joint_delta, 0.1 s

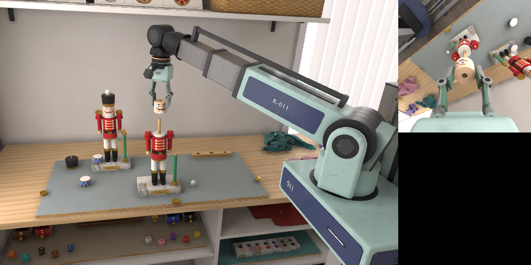R joints 50 104 96 95 0 -104 70, 453 -487 360, 0 0 -100, 87 -50 0, 43. Torso joints 698. Base. Camera 585 594 705, -23 -89 -38, -97 23 6

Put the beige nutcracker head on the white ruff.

R493484496496500519510490
